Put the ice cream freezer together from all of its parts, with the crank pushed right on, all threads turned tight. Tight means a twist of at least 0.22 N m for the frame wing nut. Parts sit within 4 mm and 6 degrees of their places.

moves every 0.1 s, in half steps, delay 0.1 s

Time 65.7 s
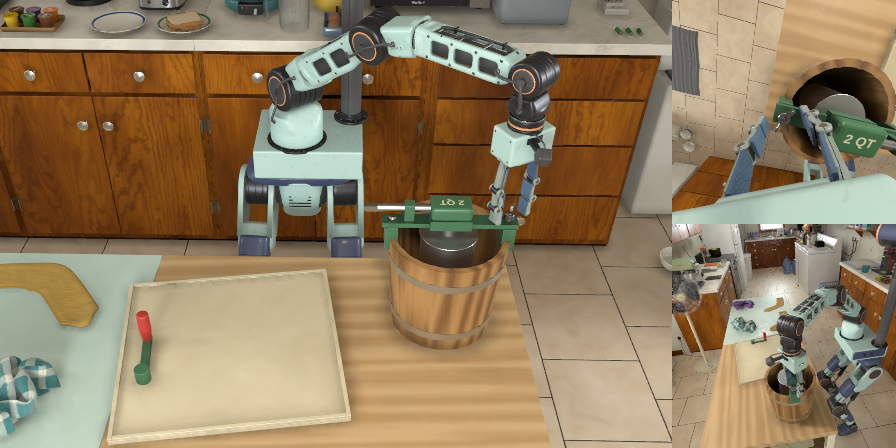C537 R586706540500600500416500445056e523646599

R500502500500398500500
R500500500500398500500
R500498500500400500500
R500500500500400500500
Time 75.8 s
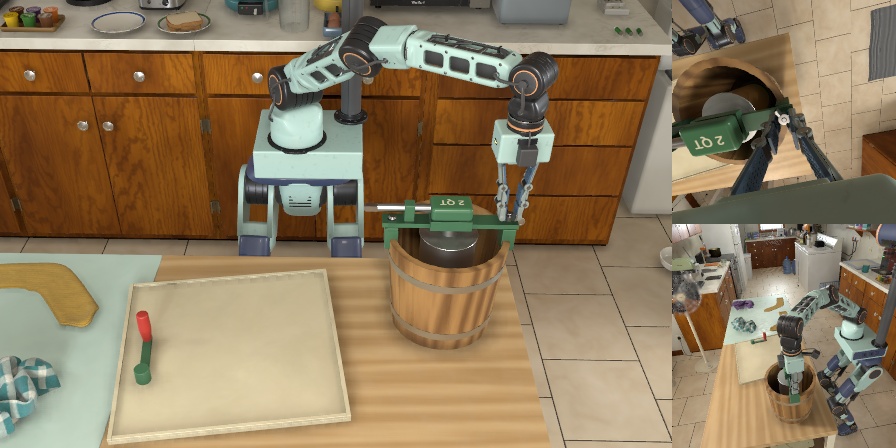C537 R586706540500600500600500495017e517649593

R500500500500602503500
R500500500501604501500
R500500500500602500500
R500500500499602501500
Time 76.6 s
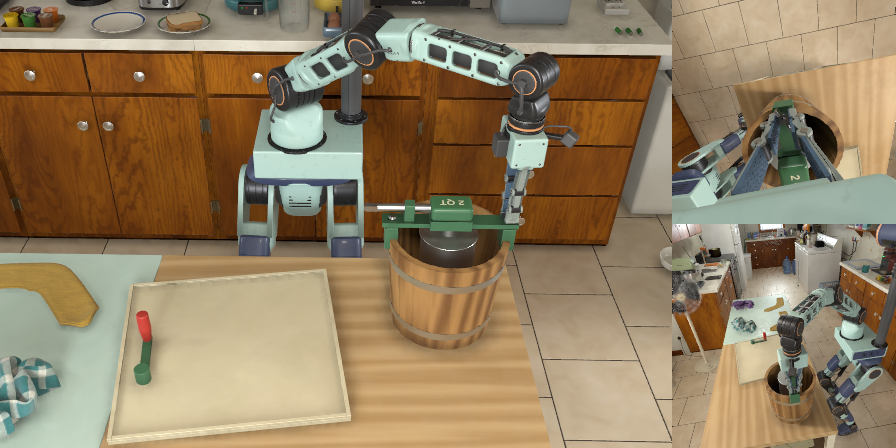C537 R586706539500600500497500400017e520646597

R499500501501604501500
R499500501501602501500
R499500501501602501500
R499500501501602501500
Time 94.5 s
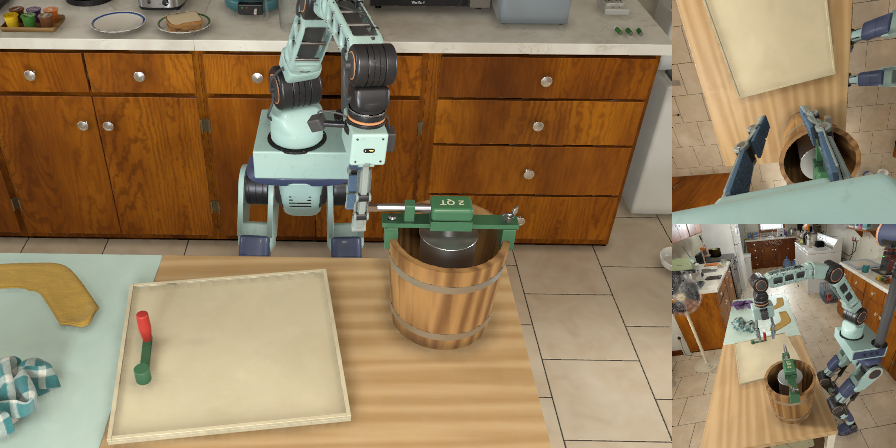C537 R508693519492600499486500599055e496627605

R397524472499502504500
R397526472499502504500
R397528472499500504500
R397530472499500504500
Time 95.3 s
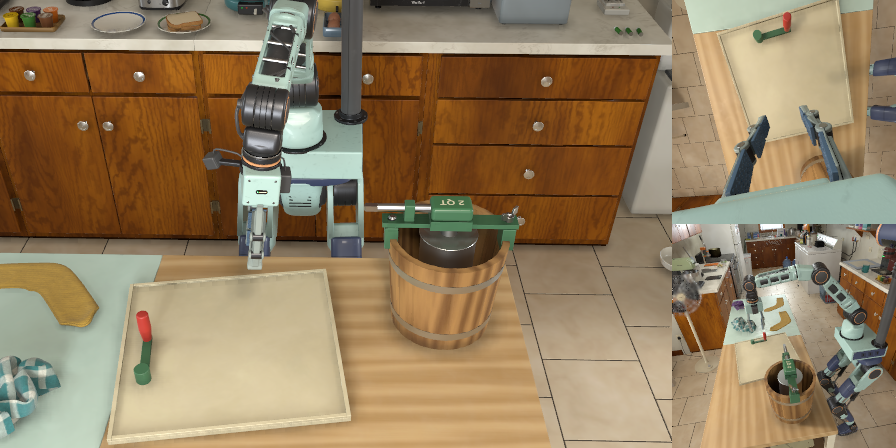C537 R463706507487599499486499599055e481632595

R404544473497502506500
R406548475
R406552475499500504500
R409558477499500504500
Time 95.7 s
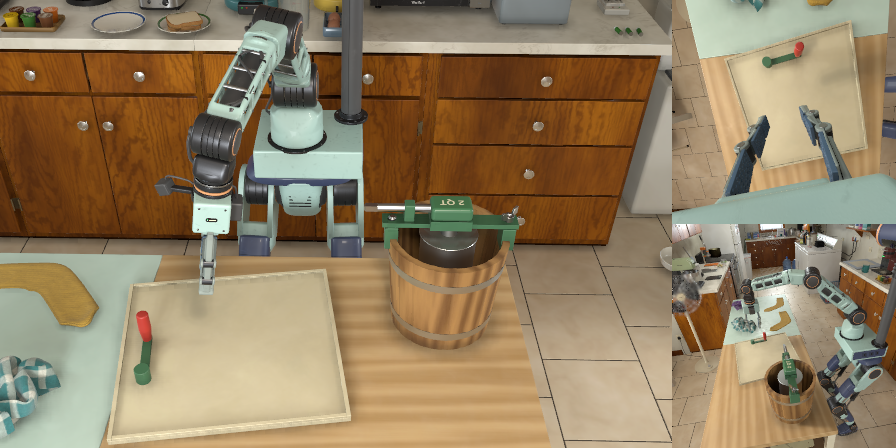C537 R442716501484599498487500599055e473639588

R414564477497500506500
R420570480
R427576481499500504500
R433584484
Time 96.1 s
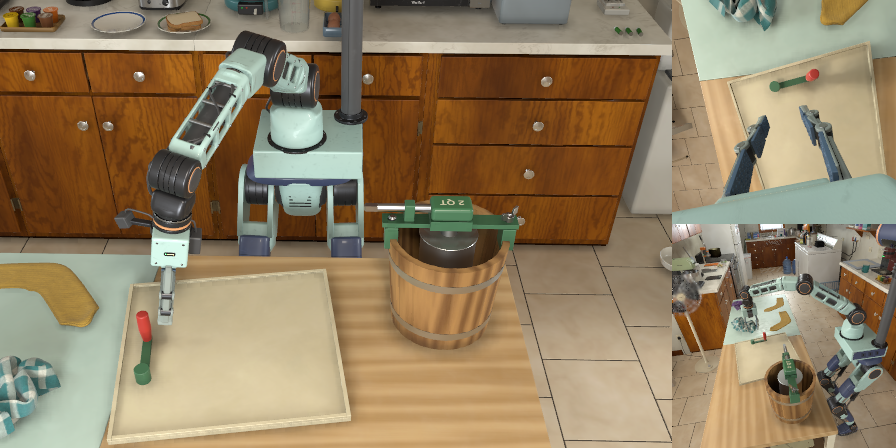C537 R423731496481598498487500599055e464650581

R447586486497500503500
R464582491
R480562495
R491532497
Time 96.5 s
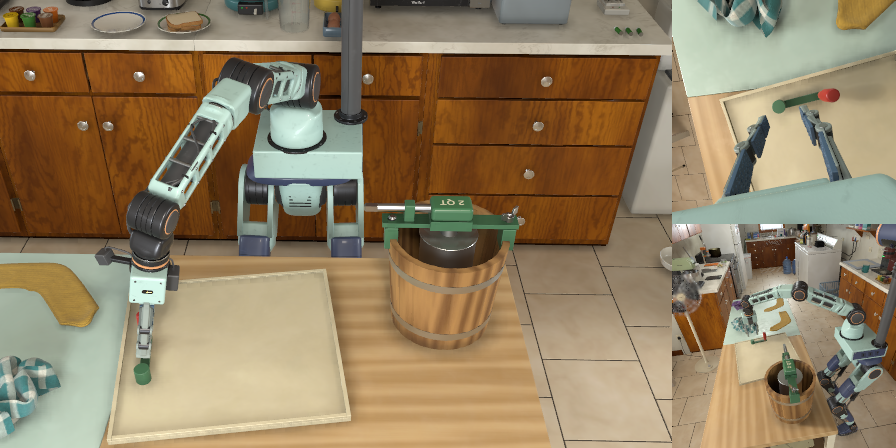C537 R413749494480598498487500599055e458661576

R499508499
R500500500
hold
hold
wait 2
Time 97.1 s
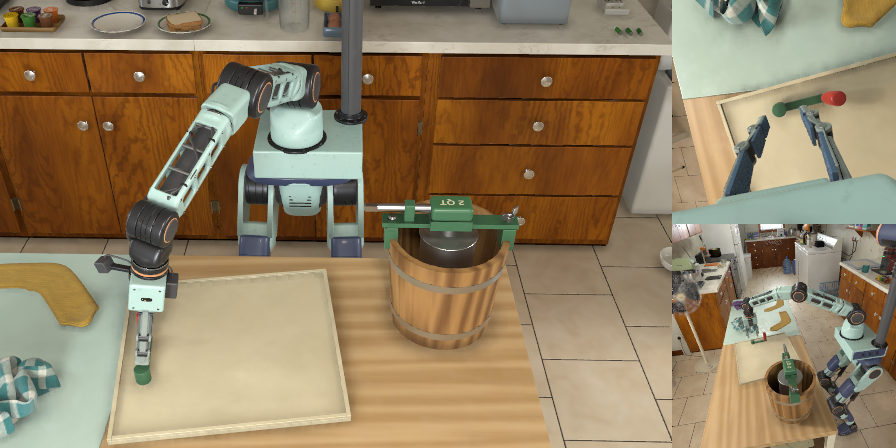C537 R412752494480598497487500599055e457663575

R494518492
R490538485500500500486
R488552486
R488550492
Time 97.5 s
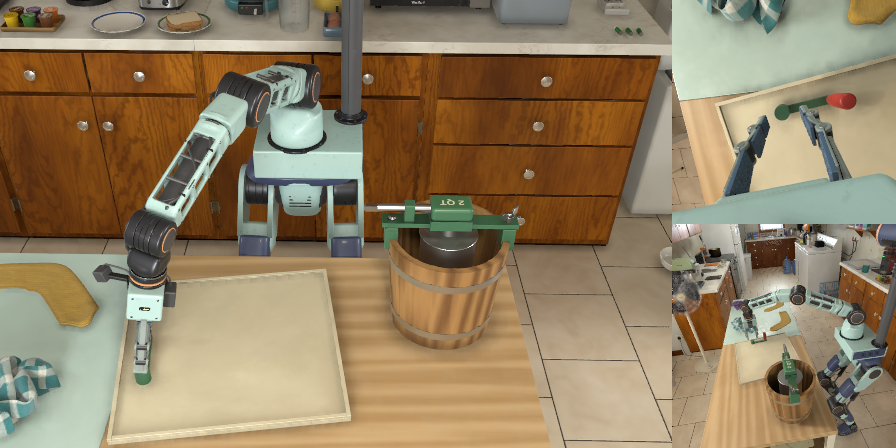C537 R411757491480598497487500599053e456667573

R490542496
R491538497
R496522499
hold
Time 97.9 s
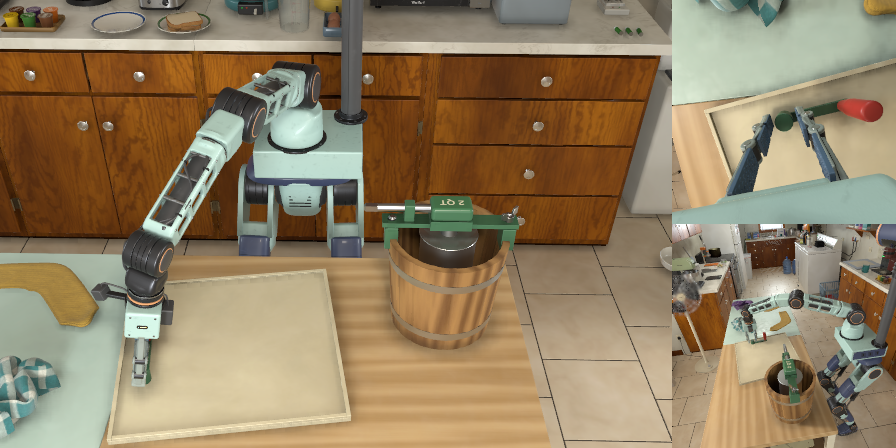C537 R409766491480598497487500599041e454675571

hold
R500502500500500500460
R500502500500500500460
R500502500500500500460
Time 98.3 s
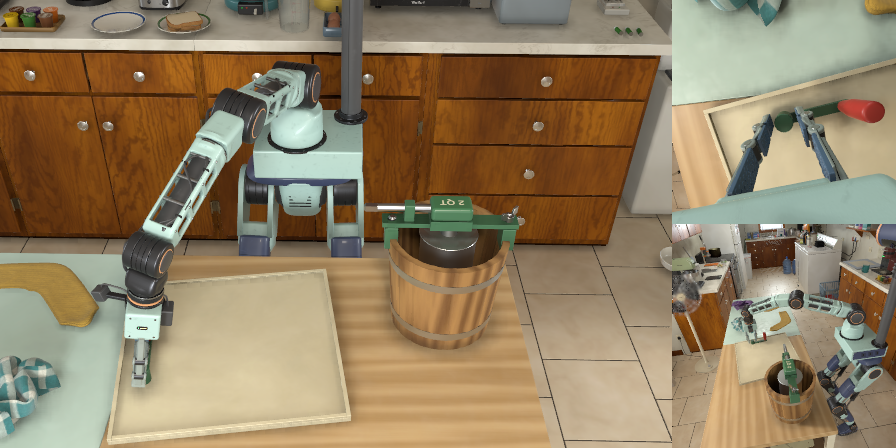C537 R409766491480598497487500599038e454675571

hold
hold
hold
hold
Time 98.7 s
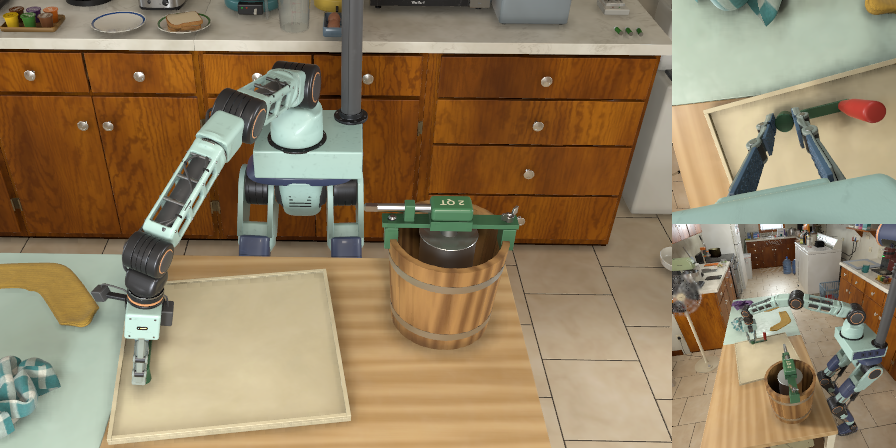C537 R409766491480598497487500599029e454675571

hold
R504470501499500499500
R511438505498498496500
R532416519498488484500
R552420532496478472500
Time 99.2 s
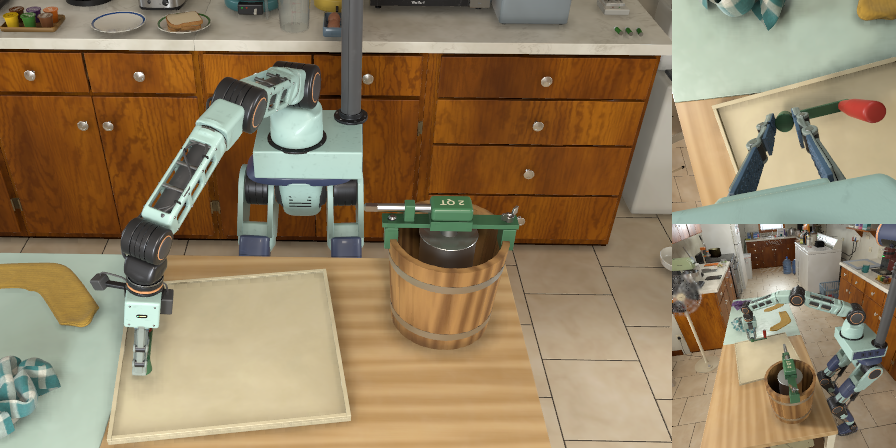C537 R411758492483598496485502599029e455670573

R565426542495472462500
R574434544490466455500
R578440546486464454500
R581440548483464451500
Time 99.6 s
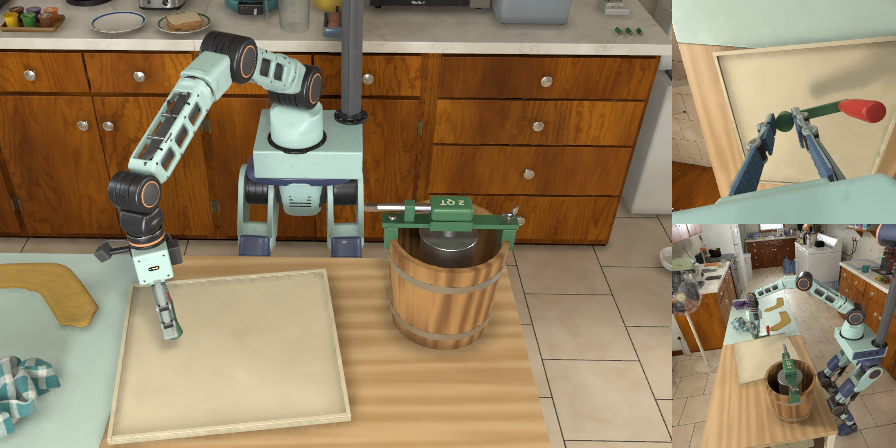C537 R426743501513598488465516592029e450650585

R584444548480464451500
R584448548476464453500
R584448548473466456500
R586448548472468454500
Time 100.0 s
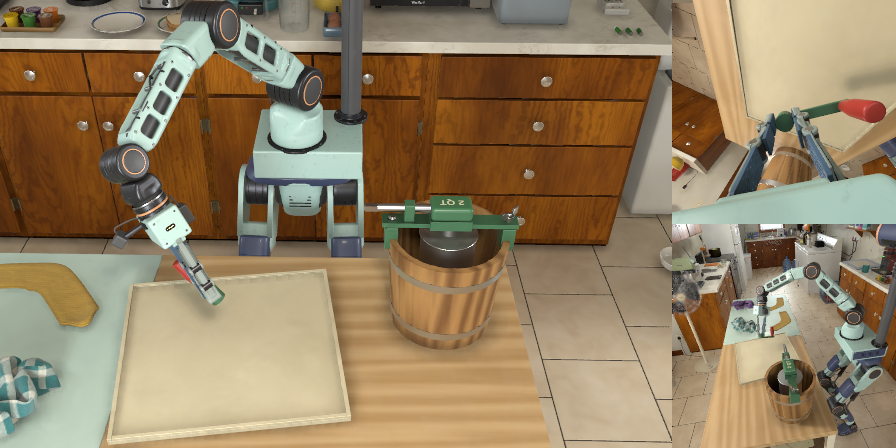C537 R444731511549585480453545576029e440640599

R586450548469470454500
R586452548465472456500
R588452547462474456500
R589454545462476456500
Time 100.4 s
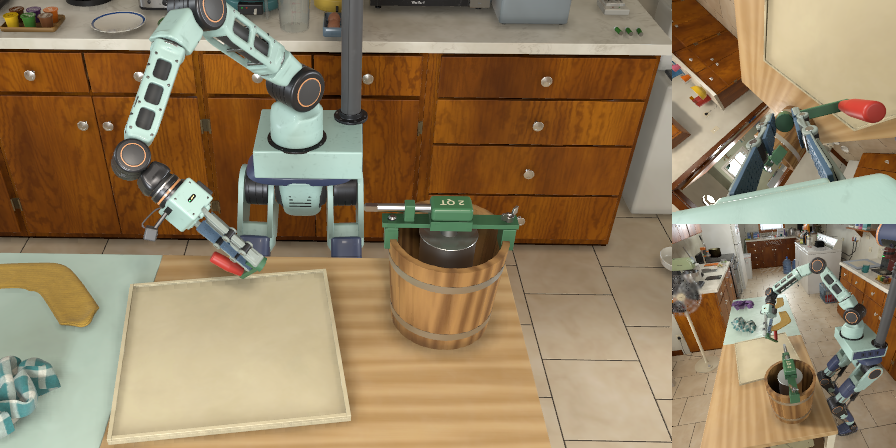C537 R463721522577559476458575551029e432636610

R591456547459480456500
R589458545459484456500
R592460542458486457500
R590464538461490460500e451546503
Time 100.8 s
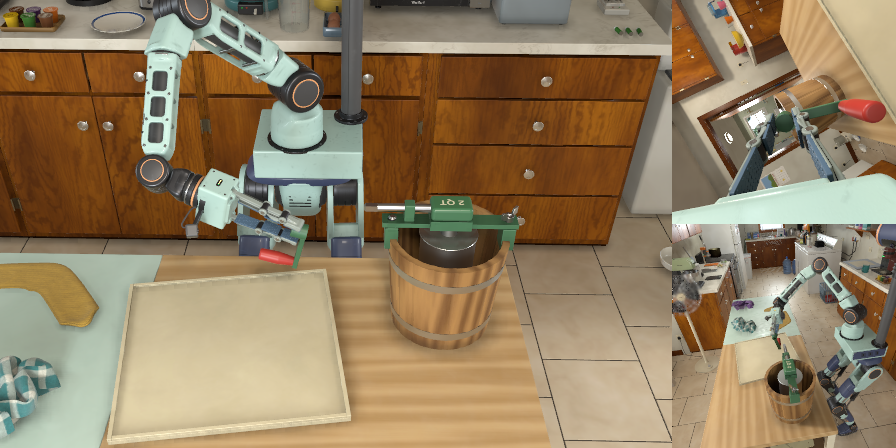C537 R483712532594523475481596519029e423639616

R586470531471494470500e465538497
R574478523483496484500e484522493
R547490511493498493500e497510494
R519496504
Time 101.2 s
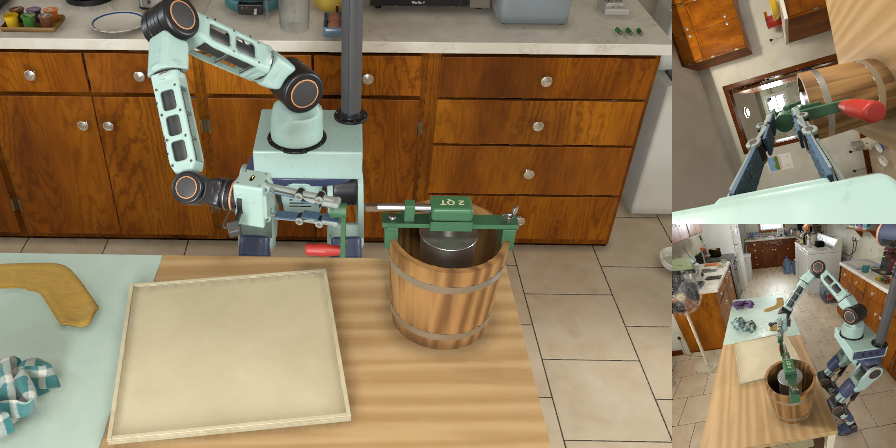C537 R501707538597501477499600500029e416646616

R503498500
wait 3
R500500500
hold
hold
R512502508499498499500
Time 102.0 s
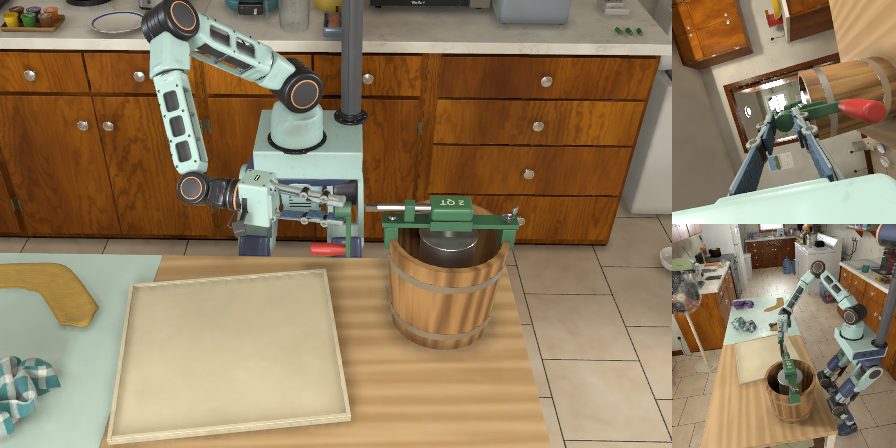C537 R502707538597501477499600500029e417646616

R525504515499496499500
R529502513
R524500509
R521500504499498501500
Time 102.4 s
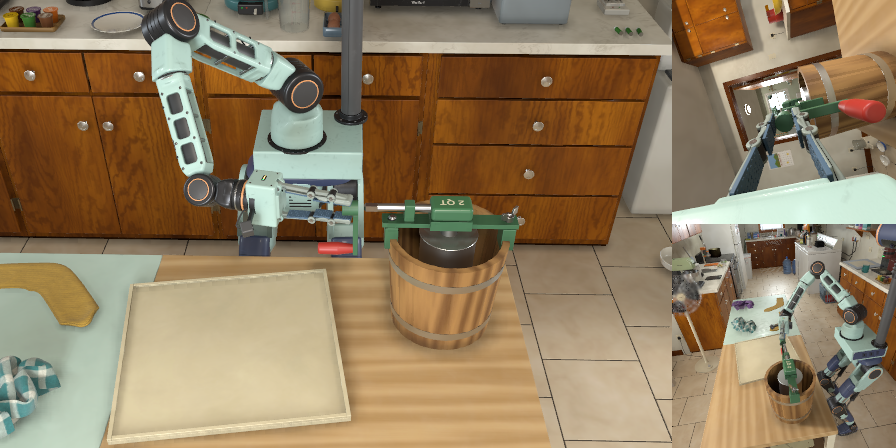C537 R506707540598500478500600499029e417647615

R520500502
R518504501501500501500
R517506502500500503500
R524508504
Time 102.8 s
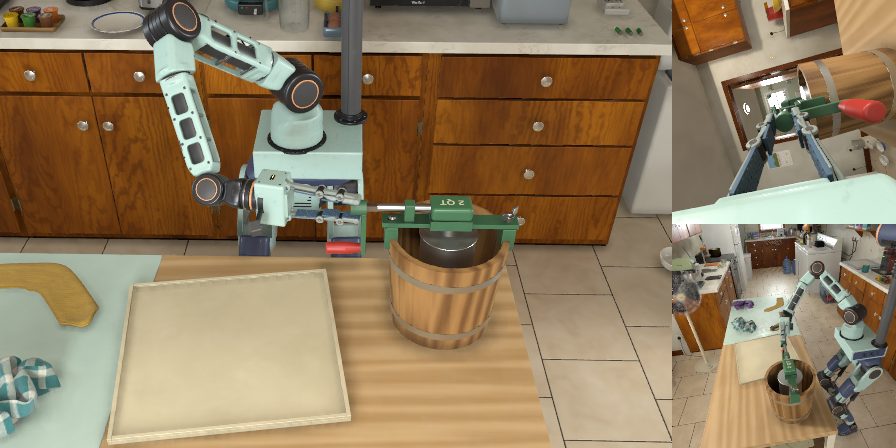C537 R509707541598500479500600499029e418646614

R530510503
R527510503
R527510503
R527510503502498507500
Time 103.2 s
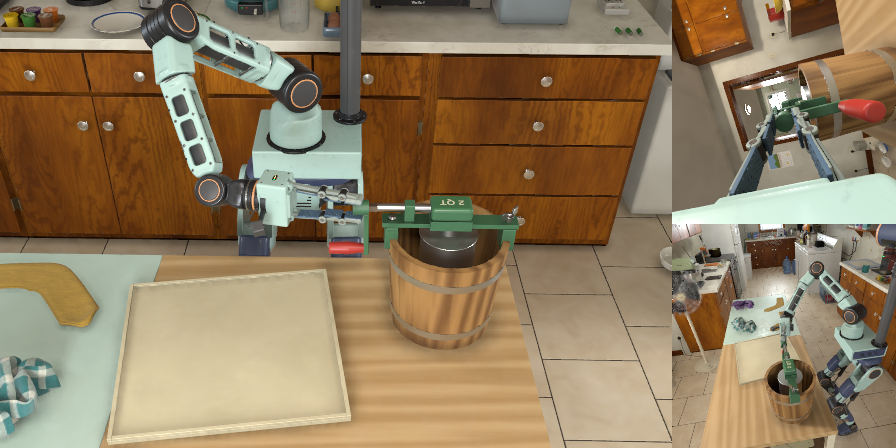C537 R510708541598499478501600498029e417647613

hold
hold
hold
hold
R527510503
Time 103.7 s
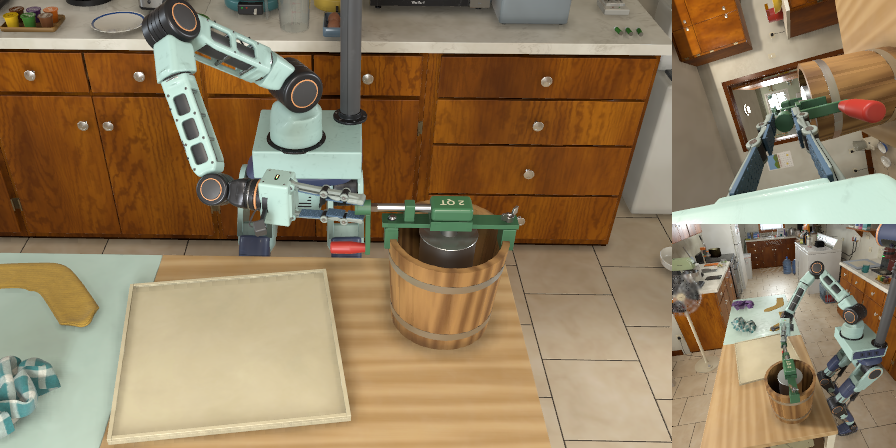C537 R511707541598500478500600499029e418646613

R534512505
R538512503
R535512503
R533512503
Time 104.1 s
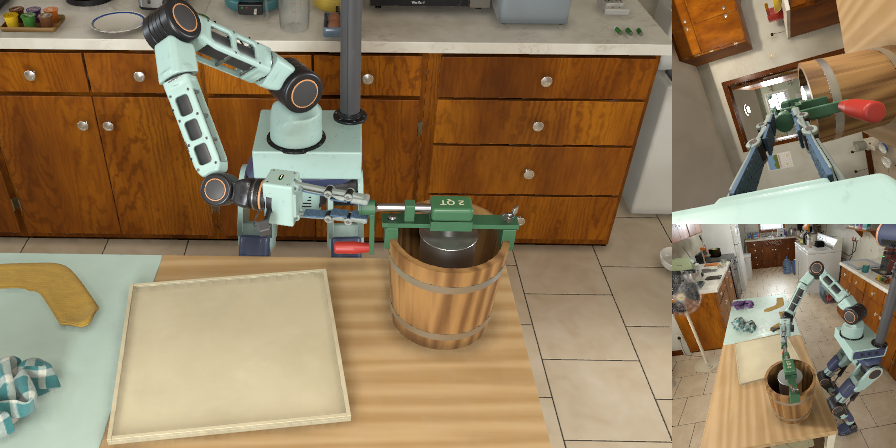C537 R513707541598500478500600499029e418646612

R530512503
R527512503
R527512503
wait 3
R519510504500498503500
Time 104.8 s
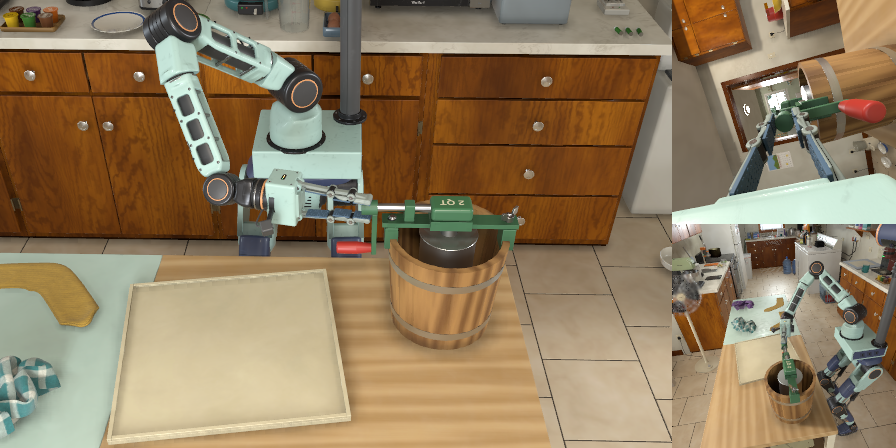C537 R514707541598500478500600499029e419646612

R510506501
R503502500
R497500500501498501500
R497500500
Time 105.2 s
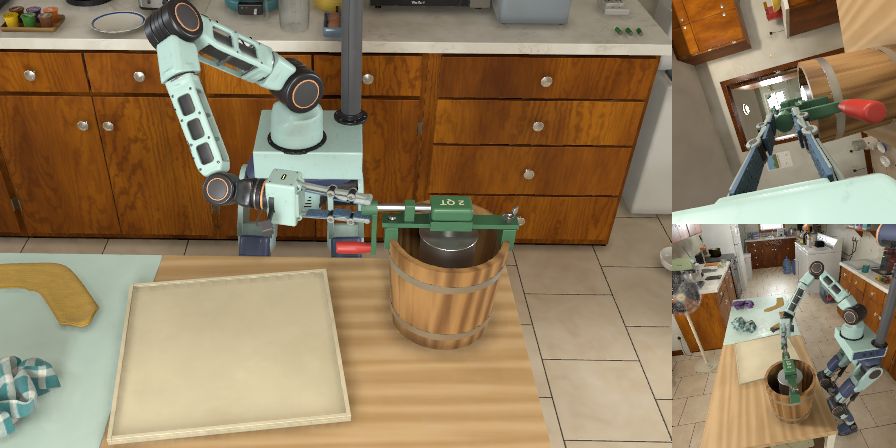C537 R514707541598501479499600499029e419646612

R497500500500500500500
hold
hold
R497500500500500500521
hold
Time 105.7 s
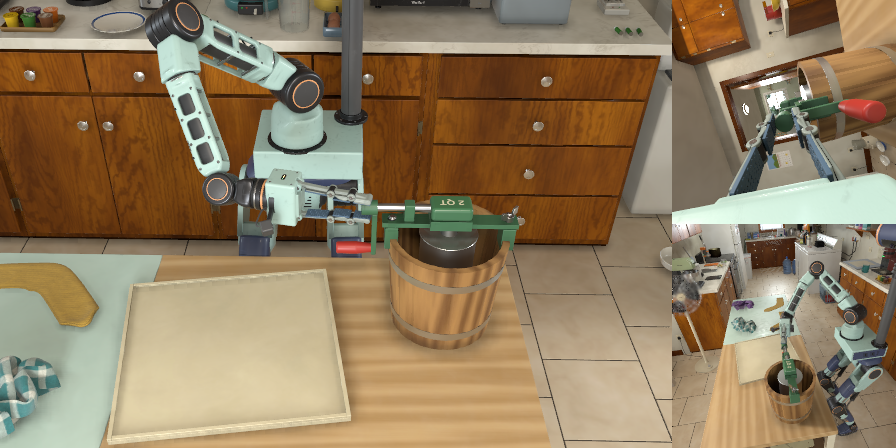C537 R514707541598501479499600499029e419646612

hold
hold
hold
hold
R487502502
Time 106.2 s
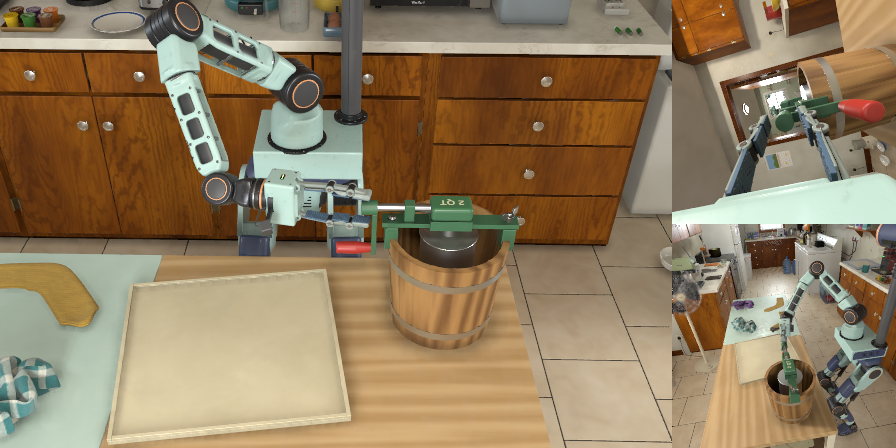C537 R514707541598501479499600499050e419646612

R465500508
R445496512
R437492512
R437480512499500499500
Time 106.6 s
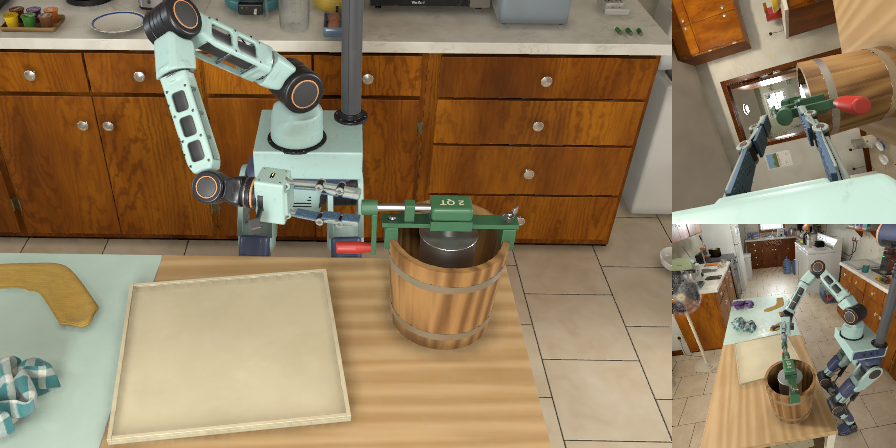C537 R507707542598501479499600499050e418645615

R441462513
R454456511
R466464507
R477478504
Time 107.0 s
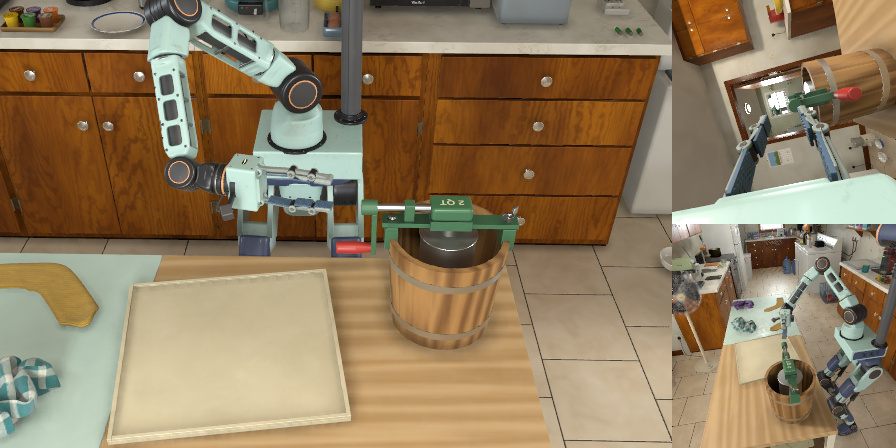C537 R495700545598501479499600499050e418640623

hold
R500498500
hold
hold
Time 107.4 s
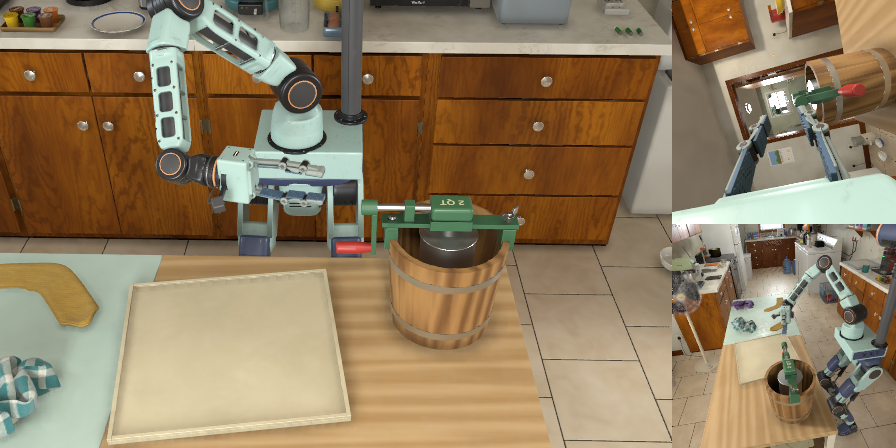C537 R492697545598500479499600499050e418639625

hold
hold
hold
hold
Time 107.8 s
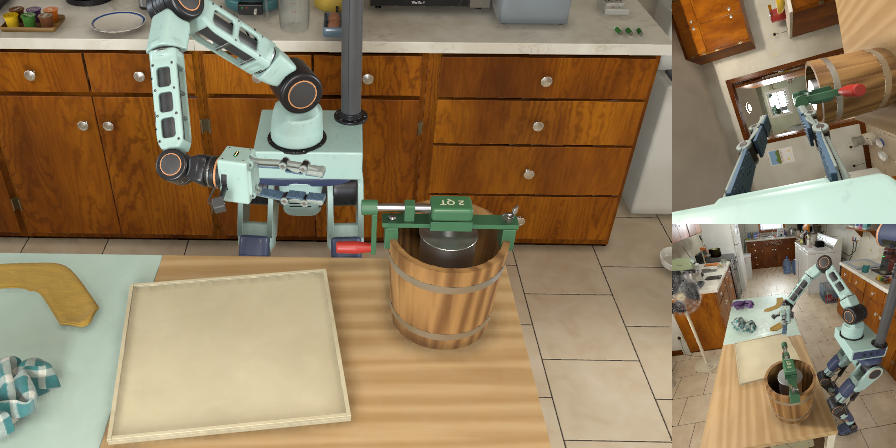C537 R492697545598500479500600499050e418639625

hold
hold
hold
hold
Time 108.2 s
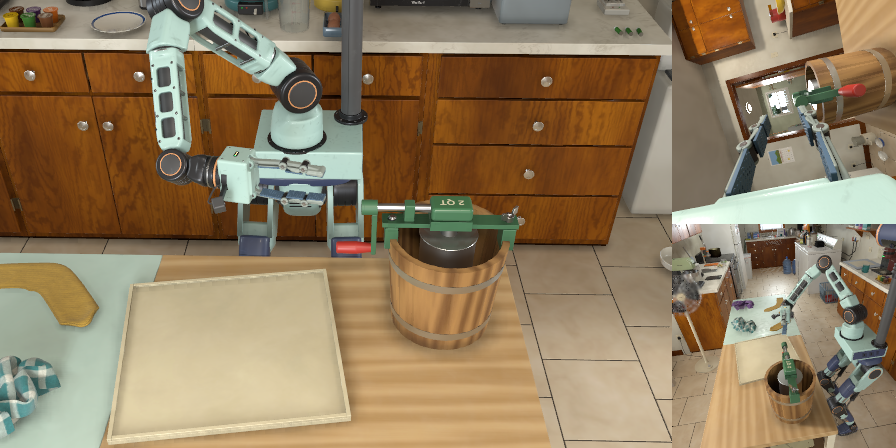C537 R492697545598500479500600499050e418639625

done
